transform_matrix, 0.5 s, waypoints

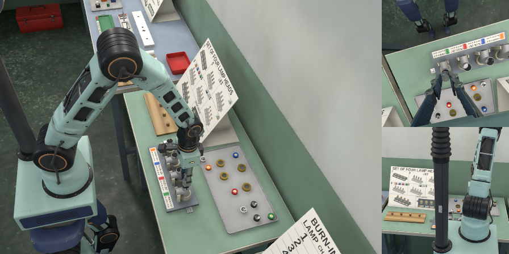R 407 8 128, -1 0 -100, -4 100 0, 22. Base. Camera 203 -697 1182, 20 65 -73, 97 -25 4
matrix: -0.999 -0.040 -0.008 0.407 -0.040 0.999 0.001 0.008 0.008 0.001 -1.000 0.128; gripper: 0.022
base: 0.000 0.000 0.000

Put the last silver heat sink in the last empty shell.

matrix: -0.999 -0.041 -0.005 0.407 -0.041 0.999 0.001 0.008 0.005 0.001 -1.000 0.124; gripper: 0.013
